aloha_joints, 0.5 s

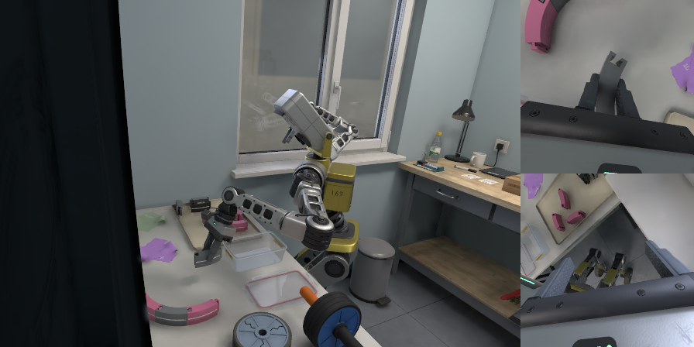R joints 57 119 -8 130 -34 82 18, 240 -267 329, 38 40 -83, 37 -89 -26, 110. L joints 103 113 -96 127 -114 87 66, 292 524 104, 27 35 -90, 80 -60 1, 26. Torso joints 301. Base. Camera -124 1368 705, 27 -91 -32, -95 -31 6
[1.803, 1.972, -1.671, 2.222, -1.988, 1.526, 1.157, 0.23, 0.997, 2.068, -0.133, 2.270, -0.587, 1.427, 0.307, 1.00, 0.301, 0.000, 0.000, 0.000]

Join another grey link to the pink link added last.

[1.776, 2.170, -1.658, 2.189, -2.072, 1.645, 1.425, 0.01, 0.990, 2.068, -0.125, 2.264, -0.585, 1.429, 0.308, 1.00, 0.300, 0.000, 0.000, 0.000]
